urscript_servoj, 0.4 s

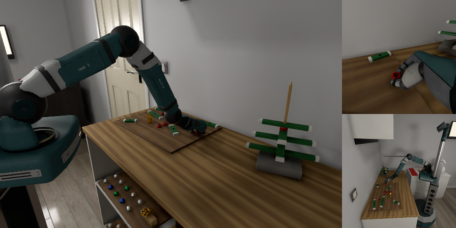R joints -30 60 94 -26 54, 634 370 847, 12 63 -77, 98 -19 0, 10, tips 15 29 124, 15 65 125, 6 43 72. Torso joints 678. Base. Camera 367 -598 1322, 13 93 -35, 99 -15 -4
servoj([-0.5192, 1.0452, 1.6437, -0.4607, 0.9484])
rq_move(228)
set_thumb([0.015, 0.029, 0.124])
set_index([0.015, 0.065, 0.125])
set_middle([0.006, 0.043, 0.072])
set_torso([0.678])
set_base([0.000, 0.000, 0.0000])

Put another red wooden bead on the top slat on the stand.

servoj([-0.5074, 0.9752, 1.6741, -0.4206, 0.9467])
rq_move(255)
set_thumb([0.016, 0.044, 0.119])
set_index([0.017, 0.050, 0.120])
set_middle([0.006, 0.044, 0.067])
set_base([0.000, 0.000, 0.0001])
